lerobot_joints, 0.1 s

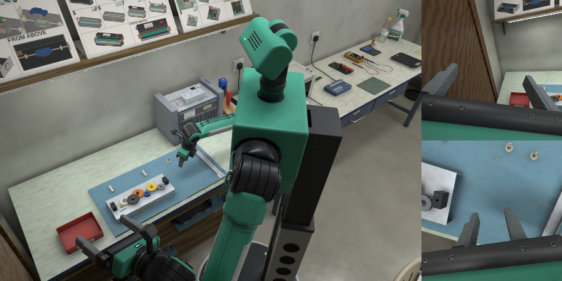R joints -4 38 -30 120 19 -87 -122, 403 -268 122, 23 -7 -97, -29 -96 0, 42. L joints 11 27 63 134 92 -93 141, 397 465 623, 89 -45 -7, -44 -82 -38, 110. Torso joints 831. Base. Camera 101 849 1278, 11 -74 -66, -99 -17 2
{"right_j1.pos": -3.7, "right_j2.pos": 38.0, "right_j3.pos": -30.0, "right_j4.pos": 120.5, "right_j5.pos": 18.5, "right_j6.pos": -87.4, "right_j7.pos": -122.3, "right_grip.pos": 38, "left_j1.pos": 11.4, "left_j2.pos": 26.8, "left_j3.pos": 62.5, "left_j4.pos": 134.2, "left_j5.pos": 91.5, "left_j6.pos": -92.9, "left_j7.pos": 140.8, "left_grip.pos": 100, "t1.pos": 831.3, "forward.pos": 0.0, "left.pos": 0.0, "turn_left.pos": 0.0}

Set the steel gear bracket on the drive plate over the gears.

{"right_j1.pos": -9.5, "right_j2.pos": 41.1, "right_j3.pos": -22.1, "right_j4.pos": 121.2, "right_j5.pos": 25.3, "right_j6.pos": -89.0, "right_j7.pos": -116.4, "right_grip.pos": 40, "left_j1.pos": 11.5, "left_j2.pos": 26.8, "left_j3.pos": 62.5, "left_j4.pos": 134.2, "left_j5.pos": 91.5, "left_j6.pos": -92.9, "left_j7.pos": 140.9, "left_grip.pos": 100, "t1.pos": 830.9, "forward.pos": 0.0, "left.pos": 0.0, "turn_left.pos": 0.0}
